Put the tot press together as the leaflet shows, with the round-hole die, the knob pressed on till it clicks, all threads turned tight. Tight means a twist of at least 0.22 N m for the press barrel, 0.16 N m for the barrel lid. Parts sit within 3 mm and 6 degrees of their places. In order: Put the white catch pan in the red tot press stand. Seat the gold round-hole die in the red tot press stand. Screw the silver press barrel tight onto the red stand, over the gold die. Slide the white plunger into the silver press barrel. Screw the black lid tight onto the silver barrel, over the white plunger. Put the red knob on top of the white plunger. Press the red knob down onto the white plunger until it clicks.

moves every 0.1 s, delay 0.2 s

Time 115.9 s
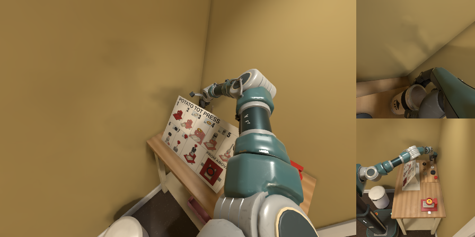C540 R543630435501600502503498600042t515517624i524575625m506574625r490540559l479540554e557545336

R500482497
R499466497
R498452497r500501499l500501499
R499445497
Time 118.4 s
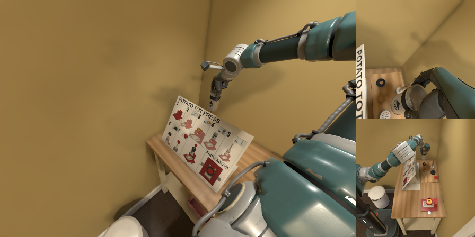C540 R548576388500600502504498600042t515517624i524575625m506575625r489542556l478542551e582502291

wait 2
B499501496
B494504482
B488508464
B482512447
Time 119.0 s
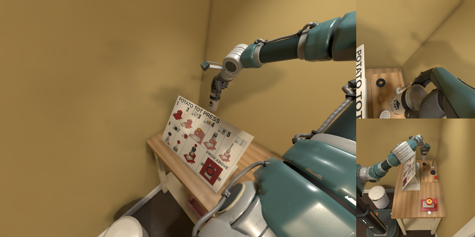C540 R548576388500600502504498600042t515517624i524575625m506575625r489542556l478542551e583502290

R501497495501500500500 B480514438
B479515436
R498499500 B481513442
B485510454
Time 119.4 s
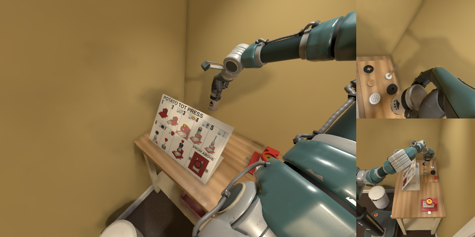C540 R548576388500600502504498600042t515517624i524575625m506575625r489542556l478542551e584502288

B491506471
hold
hold
hold
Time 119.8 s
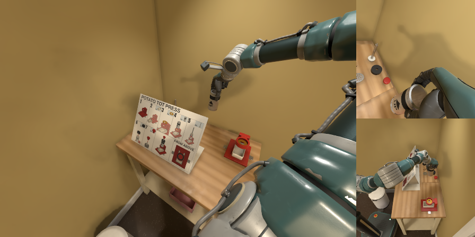C540 R547576389500600503504497600042t515517624i524575625m506575625r489542556l478542551e582502293

hold
hold
hold
hold
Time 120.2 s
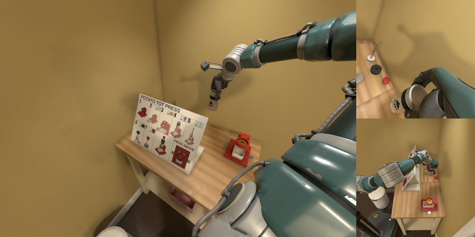C540 R548576388500600502504498600042t515517624i524575625m506575625r489542556l478542551e582502291

hold
hold
R500498498
R500493498t503529492i498484496m500486495r500501500e501497501
R500486498e501489502
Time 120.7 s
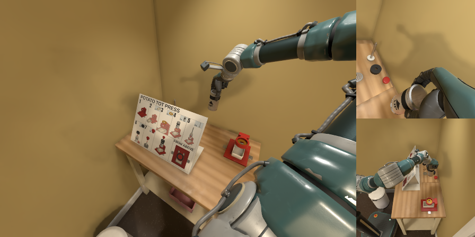C540 R548576388500600502504498600042t515517624i524575625m506575625r489542556l478542551e582502291

R499478499e502482502
R499473498e502480501
R500472498e502480500
R500475498e502481501
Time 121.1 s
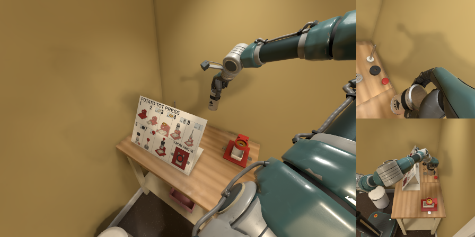C540 R547575388500600502504498600042t516517624i524574625m506574625r490543556l478542551e582501291

R500477499e502481502
R500477499e501481502
R499478498e501481502
R499478498e501481502
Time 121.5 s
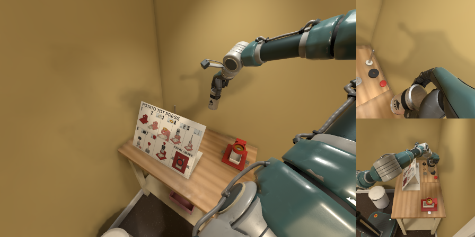C540 R548574388500600502504498600042t516517624i524574625m506574625r490543556l478542551e582502291

R499481498e501481503
R500487498e501484504
hold
hold
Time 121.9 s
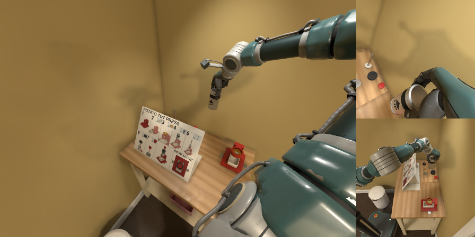C540 R547574388500600502504498600042t516517624i524574625m506574625r490543556l478542551e582502291

hold
hold
hold
R507505488507497503500e519510485
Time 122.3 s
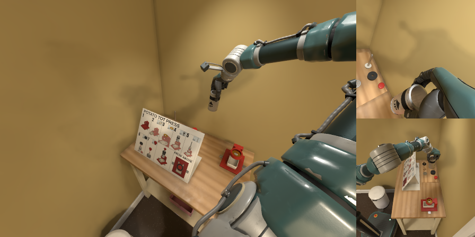C540 R547576388500600502504498600042t516517624i524574625m506574625r490543556l478542551e582502291

R511513476514493506500e536522469
R498520465518485508500e543532464
R481520464519478508500e540540469
R484513479521478506500t502530492m500487496e538550475
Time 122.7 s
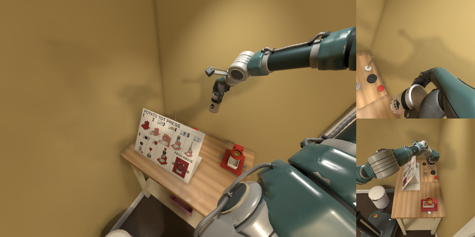C540 R551580383495599515497485599042t516517624i523574625m506574625r490543556l478542551e594509280

R499505498523482504500
R519507507523483501500
R536519507521482496500
R544532498516481491500
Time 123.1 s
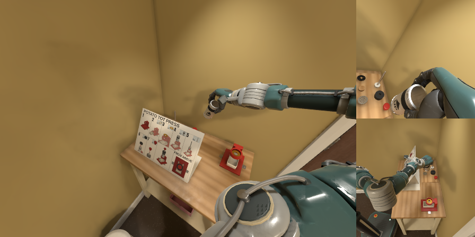C540 R546585378481590538475458587042t516517624i523574625m506574625r490543556l478542551e606527273

R541540485508479489500
R534541473501479488500
R530539465496479488500
R529534460493480489500
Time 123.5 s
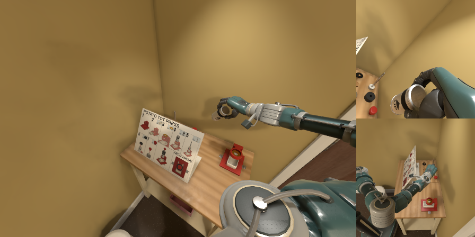C540 R562597378477582552448444565042t516517624i524574625m506574625r490543556l478542551e610539266

R529530456490480490500
R527524454489481491500
R526518453488482493500
R523512455488484494500e494488508
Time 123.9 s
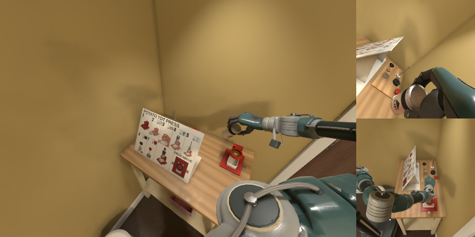C540 R577614359478591536421462547042t516517624i524574625m506574625r490543556l478542551e607528269

R520507460488487495500
R517502465489489497500
R516500469490490498500
R511499478493493498500
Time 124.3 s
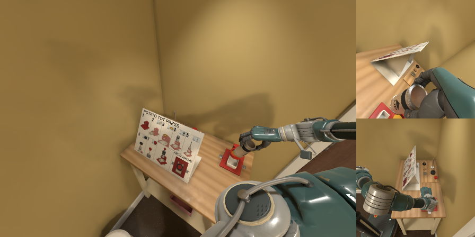C540 R586620340480597516409476534042t516517624i524574625m506574625r490543556l478542551e604523270

R504499490
hold
R498499500
hold
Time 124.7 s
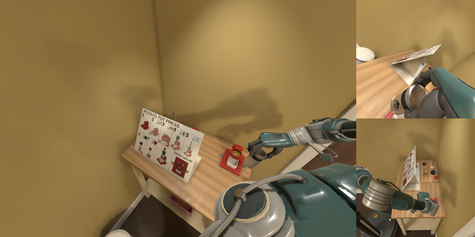C540 R591620332481598507406480528042t516517624i524574625m506574625r490543556l478542551e603521271

R498499500500499500500t501530492i498485497
R499499502500500499500
R503497512503501495500
R507497525507502491500
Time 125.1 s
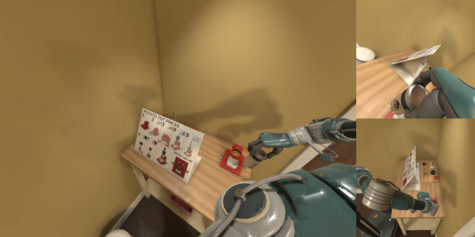C540 R591620332481598506406480528042t515517624i523574625m506574625r490543556l478542551e603521271

R507504537507502491500
R503514544505501494500
R495522542500500500500
R489524533496499506500
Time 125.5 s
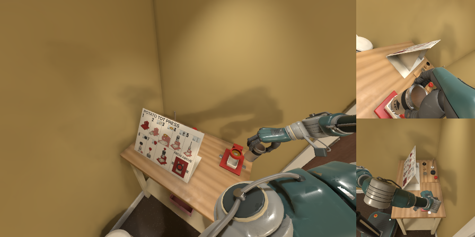C540 R594621344491599514405488529042t515517624i523575625m506574625r490543556l478542551e603523279

R487522521494498508500
R489518511495498507500
R493510504497499504500
hold
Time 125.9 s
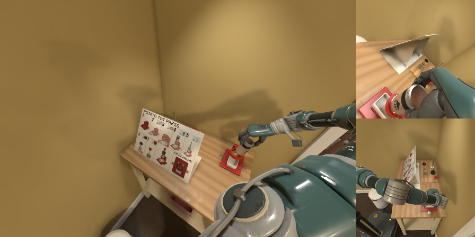C540 R591630356485598509406483528042t515517624i523575625m506574625r490543556l478542551e603533289

hold
hold
hold
hold
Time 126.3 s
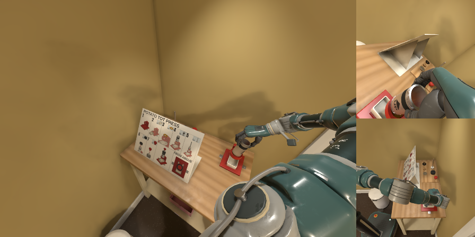C540 R589633357481598506406480527042t515517624i523575625m506574625r490543556l478542551e602537293

hold
R499500500
hold
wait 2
R500499504
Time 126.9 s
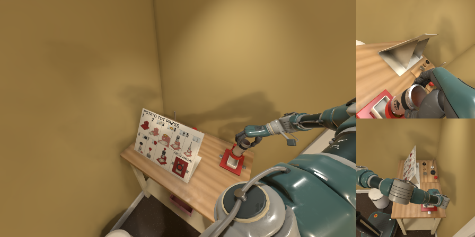C540 R589633357481598507406480527042t515517624i523575625m506574625r490543556l478542551e602537293

R500500507
R500502506
R499503502
R499503499
R499503498
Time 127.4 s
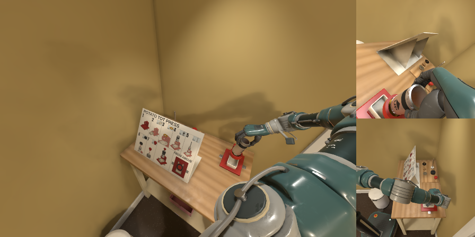C540 R589634359481598506406480527042t515517624i523575625m506574625r490543556l478542551e602539295

R500503498
R502502499
R503502499
R503501498
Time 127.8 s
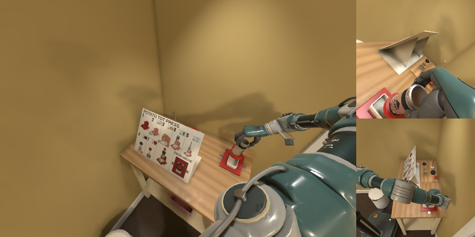C540 R590635359481598507406480527042t515517624i523575625m506574625r490543556l478542551e602540295

R500500498499500497500
R497500499498500494500
R495501501498500492500
R494502501497500490500
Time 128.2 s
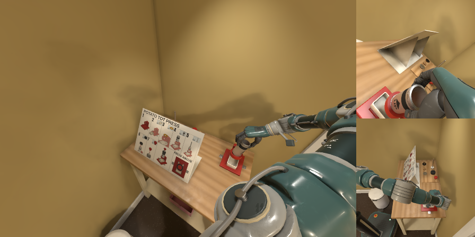C540 R590636359483598506406482528042t515517624i523575625m506574625r490543556l478542551e602539296

R493502501497500490500
R492503501498500491500
R494504501499500493500
R495504500
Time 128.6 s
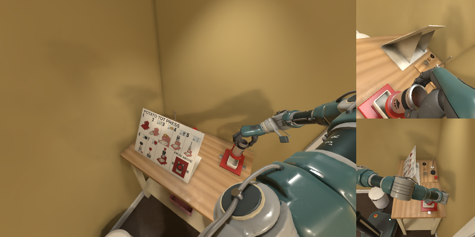C540 R588636360493600502404493528042t515517624i523575625m506575625r490543556l478542551e601536297

hold
hold
R499501500500512500500
R499499499500526500500e505491484
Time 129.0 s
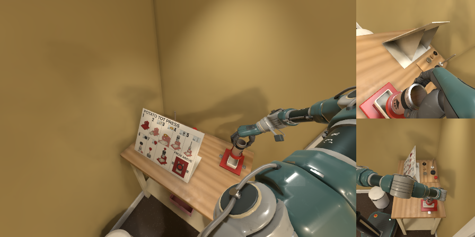C540 R587636361499600501404498528042t516518624i523575625m506574625r490543556l478542551e600534298

R499499499501540499500
R498499500501549499500
R498499500500553499500
R498499501500554499500
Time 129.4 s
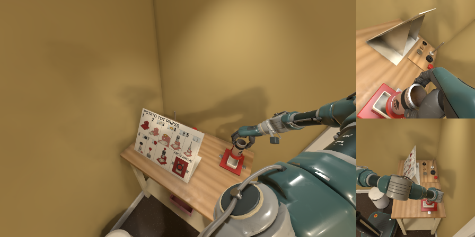C540 R587636360499600502418498558042t516517624i523575625m506574625r490543556l478542551e601530291

R498499502500555498500
R498499502501554498500m500488497
R498499503501554499500e505515502
R499499503500554499500
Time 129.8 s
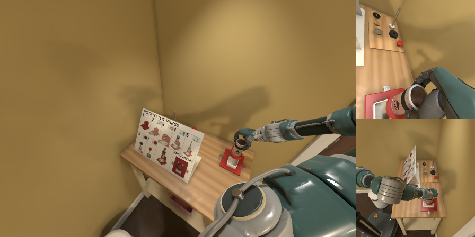C540 R587636360501600502493498600042t514517624i523574625m506574625r490543556l478542551e604527282

R499499503500554499500
R499499503500554498500
R500499504500554498500t505531492i499487497
R500499504500554499500
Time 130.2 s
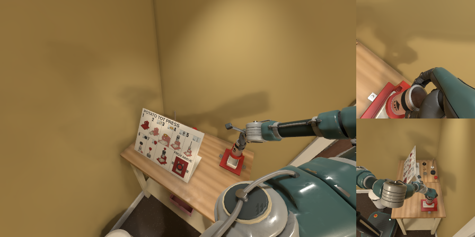C540 R587636359501600501558499582042t513516624i523573625m507573625r490543556l478542551e604532286

R500499504501555499500
R500499504501555499500t508531492
R501499504501554499500
R501499504501553499500
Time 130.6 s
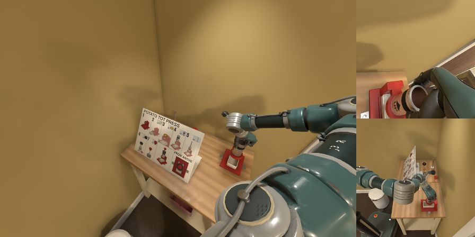C540 R587637359502600499600498507042t511516624i523573625m507574625r490543556l478542551e600545302

R501499504501549499500
R501499504501542499500t510531492
R501498504501526499500
hold
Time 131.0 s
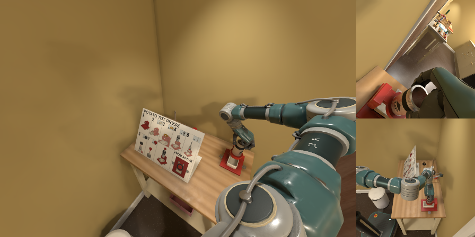C540 R587637359501600497583498445042t511517624i523574625m507574625r490543556l478542551e597551308

Rt511530492i498485496m499485495
hold
R501499503t508523496i498488498m500489497
R501499502502500500500t501508499i500496499m501496499
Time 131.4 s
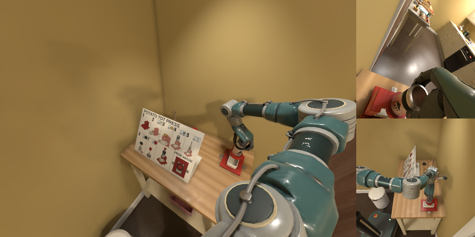C540 R587637359500600497569497428042t512518624i523575625m506575626r490543556l478542551e595553310

R501498500503499500500t498499500i501500500m501501500
Rt498499500i501501500m501501500
R501499501502496500500t499498500i501501500m500502500
R500499501501487500500t500498499i500502500m500503500
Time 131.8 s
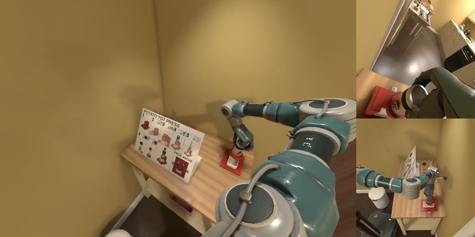C540 R587636358500600498569499428045t513516624i523576625m506576626r490543556l478542551e596552309

R499500500501476500500t501495500i500505500m500505500r500499501l500499501e505497493
R499500499500463501500t502493500i500508500m500509500r500500503l500500503
R499500499500453501500t502495500i500506500m500506499r500499505l500499504
R499499498500449500500t502498500m500502499r501497505l501498506
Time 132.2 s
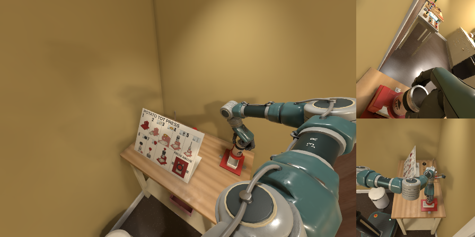C540 R587636358501600500581499441050t512514624i523578625m506580626r490543556l478542551e597551307

R498499498500448500500r500498505
R498499498500448501500m500499500r500500503l501499502e511478472
R499499498500448501500r500501503l500500502
R499499499500448501500r500500502
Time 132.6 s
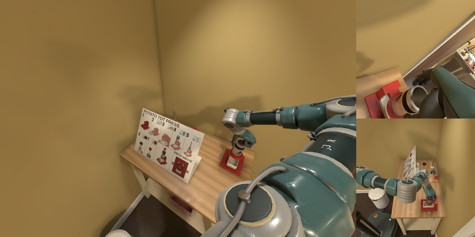C540 R587636359501600500598499518060t514509624i523584625m506585625r490540563l478539558e602541296

R499500498500448501500
R499500498500448501500r500499501
R499500498500449501500
R500499499500449501500r500500501
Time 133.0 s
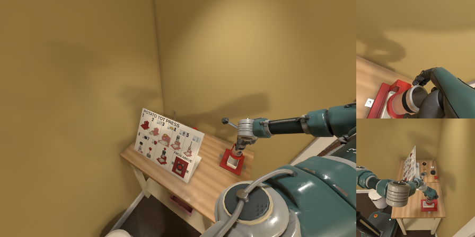C540 R586636359500600500566500575060t515509624i523584625m506584625r490541565l478540559e604533287

R500499500500449501500
R501499500500448501500
R501500499500448502500
R501500499500449502500
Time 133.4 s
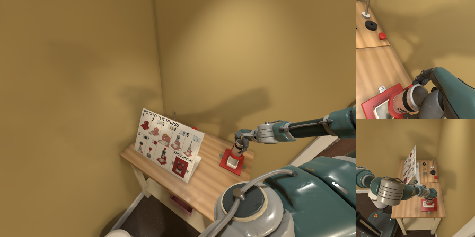C540 R586636359501600500496500600060t515509624i523584625m506584625r490540566l478540559e602525283

R501500499500450502500
R499500499499454501500
R499499499499461501500
R499499499499477501500
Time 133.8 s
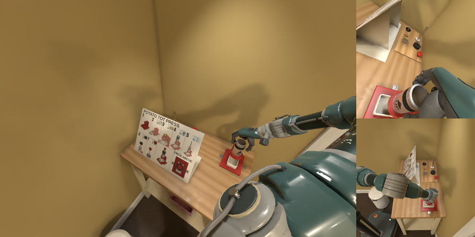C540 R587636359500600501429500570060t515509624i523584625m506584625r490540566l478540559e599526291

R499499499500492501500
R499499499500499500500
hold
hold
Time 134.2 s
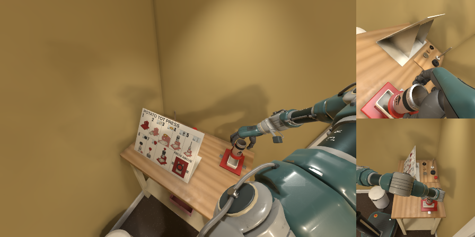C540 R587637359500600500408500539060t515509624i523584625m506584625r490540566l478540559e598530296

Rt500504500i500497500m500497500
Rt500506500i500495500m500495500
hold
R499499500t500505500i500495500m500495500
R499499501t500504500i500495500m500495500
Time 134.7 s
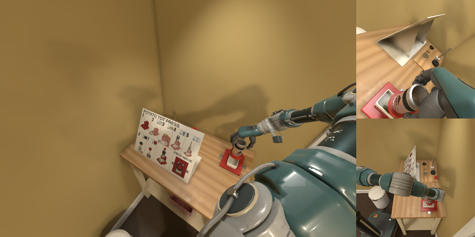C540 R587636359500600500408500539055t515512624i523582625m506582625r490540566l478540559e598530296

R499500501500503500500t500504500i500495500m500495500
R499500501500512500500t500504500i501500500m500501500
R500500500501524499500t501505500i500498500m500498500r500500499
R500500500501538499500t501512498i499495499m500496499r500500497l501500498e505490482
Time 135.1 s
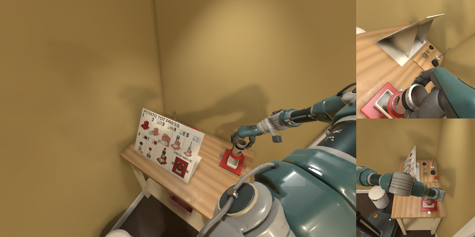C540 R587636359500600500409500543046t515516624i524577626m506577625r490540566l478540559e598530296

R499499499501547499500t502517497i499491498m500492498
R499499499500551499500r500500497l501501497
R499499500500552499500t502518497i499490498m500492498r500500497
R499498500501553499500t503517497l501500498
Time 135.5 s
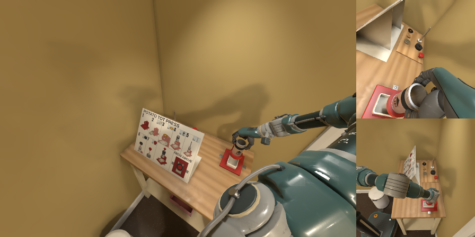C540 R587637360500600500447500585043t514518624i524577625m506576625r490540563l479540558e600525288

R500498499501553499500t503518497i498490499r500500497l500500498e511515487
R500498500501552499500l500500498
R499498500500552498500
R499498500500553498500r500501497l500501498
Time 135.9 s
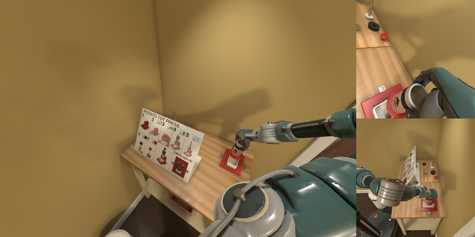C540 R587637359499600500511500599043t514518624i524576625m507575625r490540561l479540555e603527282

R500499500500553498500
R500498500500552498500
R500498500500552498500r500501498l500501498
R500498501500553498500
